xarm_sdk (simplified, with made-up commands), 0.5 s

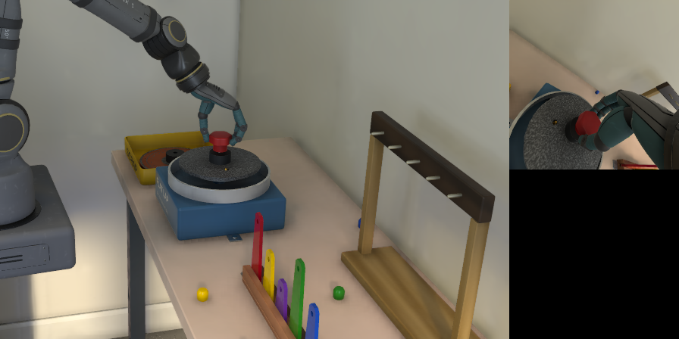R 476 35 160, 0 1 -100, 92 -40 -1, 36, tips 11 15 104, 18 64 105, 3 63 105. Base. Camera -46 -1359 742, 36 84 -40, 93 -37 5
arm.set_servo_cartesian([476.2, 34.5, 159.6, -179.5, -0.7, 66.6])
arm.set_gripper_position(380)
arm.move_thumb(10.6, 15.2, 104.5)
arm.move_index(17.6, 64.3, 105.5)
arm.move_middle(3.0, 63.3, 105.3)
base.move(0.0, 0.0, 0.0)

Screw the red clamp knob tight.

arm.set_servo_cartesian([477.3, 35.0, 159.3, -179.9, -0.1, -0.3])
arm.set_gripper_position(222)
arm.move_thumb(14.1, 32.0, 101.3)
arm.move_index(17.0, 51.7, 103.2)
arm.move_middle(3.5, 56.9, 103.8)
base.move(0.0, 0.1, 0.0)
